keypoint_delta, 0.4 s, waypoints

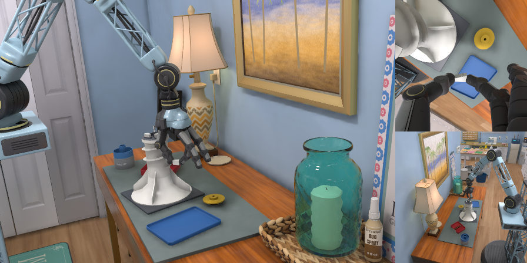R -109 451 1325, 1 100 -1, 90 -1 -44, 20, tips 0 -24 175, 30 100 174, 0 19 177, -30 97 175. Camera 1414, -2 26 96, 100 8 0

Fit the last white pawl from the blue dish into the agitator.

R457414571510500488489501517t500510497i500498501m500485494r500497501
